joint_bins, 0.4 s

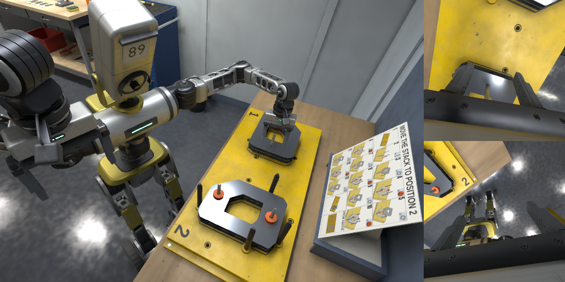R joints -13 147 50 81 146 -114 37, 332 -229 465, 0 0 -100, 0 -100 0, 110. L joints 89 89 -75 107 -80 96 -42, 365 419 161, 9 -13 -99, -89 -47 -1, 71. Torso joints 422. Base. Camera 675 -241 814, -50 50 -70, 68 73 4

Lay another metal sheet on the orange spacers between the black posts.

128 128 128 128 128 128 128 255 121 125 133 69 106 144 55 164 128 128 128 128
